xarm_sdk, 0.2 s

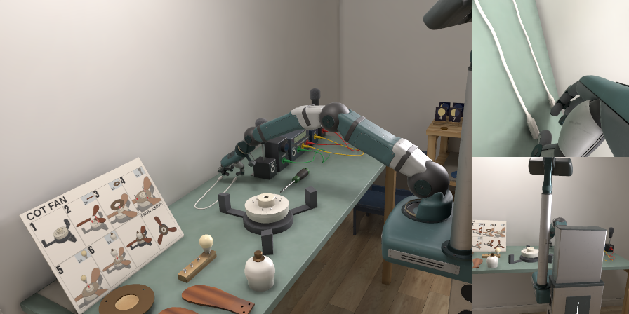R 828 -63 24, 17 -37 -91, 91 41 0, 15, tips 17 26 106, 17 69 108, 6 43 74. Base. Camera -152 1237 746, 55 -75 -37, -82 -56 -10
arm.set_servo_cartesian([827.8, -62.7, 24.1, -179.8, 24.0, 114.5])
arm.set_gripper_position(136)
arm.move_thumb(17.3, 25.8, 106.2)
arm.move_index(17.0, 68.7, 107.6)
arm.move_middle(6.1, 43.5, 74.1)
base.move(0.0, 0.0, 0.0)

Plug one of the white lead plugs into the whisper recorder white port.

arm.set_servo_cartesian([830.0, -59.7, 6.0, -179.9, 24.0, 114.5])
arm.set_gripper_position(141)
arm.move_thumb(17.6, 25.5, 106.2)
arm.move_index(17.5, 69.2, 107.6)
arm.move_middle(6.1, 43.7, 73.4)
